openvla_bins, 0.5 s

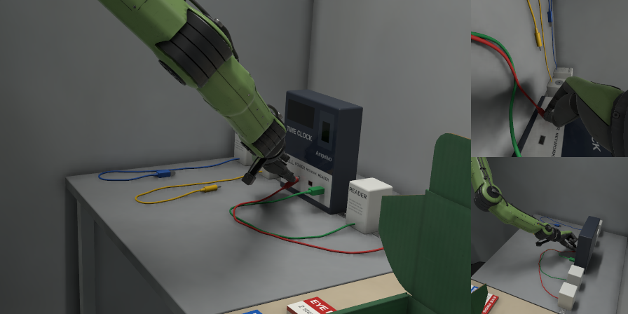R 114 42 1387, 64 52 56, -50 -27 82, 0, tips 15 42 123, 16 54 125, 7 44 69, -10 41 61. Base. Camera 484, 4 -96 -29

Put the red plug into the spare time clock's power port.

122 129 126 126 125 130 4 127 118 130 127 136 130 128 128 130 128 128 131 128 128 128
